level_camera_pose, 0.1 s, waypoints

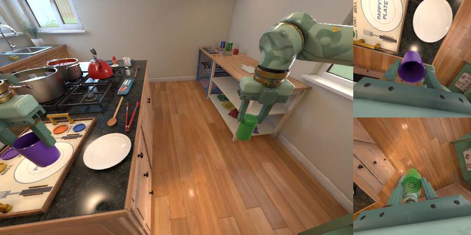R 227 254 313, 1 100 0, 98 -1 -18, 45. L -353 254 212, 1 100 -1, 98 0 18, 59. Base. Head -10 39. Camera 504, 0 63 78, 100 0 0
R557564328501600500598499482045 L412564303501600499598500518059 B500500500 E500500

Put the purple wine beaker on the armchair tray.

R557564329501600500598499482036 L412564303500600499598500518054 B495507498
